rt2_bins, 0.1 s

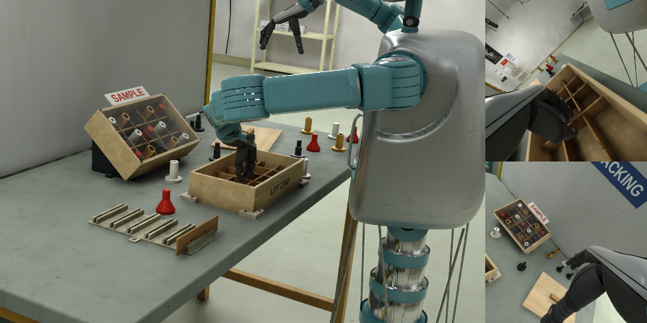R 452 -350 348, 0 0 -100, 100 0 0, 96, tips 15 -12 123, 21 106 124, 4 106 125. L 433 8 57, -3 -7 -100, 16 98 -7, 15, tips 15 -32 125, 24 -62 125, 7 -62 125. Base. Camera -40 1622 628, 27 -91 -30, -95 -31 8

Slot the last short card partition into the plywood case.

0 128 128 128 128 128 128 0 128 128 128 128 128 128 128 128 128 128 134 133 128 128 137 214 128 128 128 128 128 128 128 128 128 128 128 128
